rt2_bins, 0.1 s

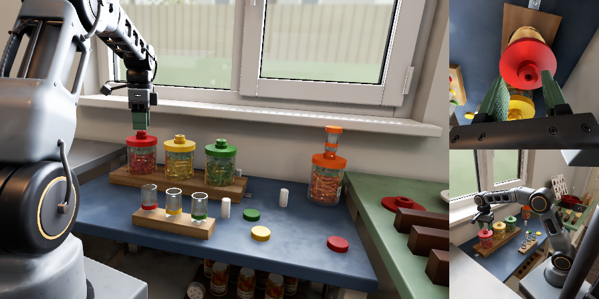R 516 191 183, 0 0 -100, 84 54 0, 47. Base. Camera -116 -356 338, 88 38 -27, 41 -91 5

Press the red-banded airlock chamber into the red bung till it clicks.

0 121 121 128 128 128 141 128 128 128 128
